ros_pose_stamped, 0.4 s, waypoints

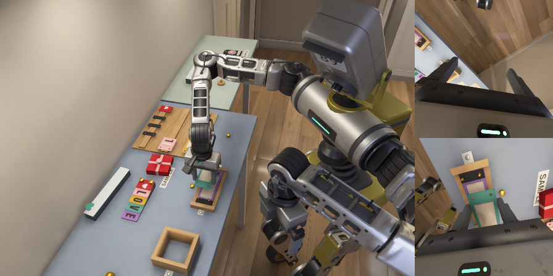R 397 -181 67, -1 0 -100, 76 -66 0, 57. L 358 187 269, 0 0 -100, 0 100 0, 110. Base. Camera 641 518 952, -26 -68 -68, -92 40 -5
right_pose: {position: {x: 0.3974, y: -0.1814, z: 0.0673}, orientation: {x: 0.910, y: 0.415, z: -0.003, w: 0.001}}
right_gripper: {position: 0.0573}
left_pose: {position: {x: 0.3578, y: 0.1868, z: 0.2688}, orientation: {x: 0.000, y: -1.000, z: 0.000, w: 0.000}}
left_gripper: {position: 0.1100}
base: {forward: 0.0000, left: 0.0000, turn_left: 0.000}

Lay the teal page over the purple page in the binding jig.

right_pose: {position: {x: 0.4107, y: -0.1449, z: 0.0551}, orientation: {x: 0.910, y: 0.416, z: 0.000, w: 0.000}}
right_gripper: {position: 0.0537}
left_pose: {position: {x: 0.3577, y: 0.1868, z: 0.2684}, orientation: {x: 0.000, y: -1.000, z: 0.000, w: 0.000}}
base: {forward: -0.0002, left: 0.0000, turn_left: 0.000}
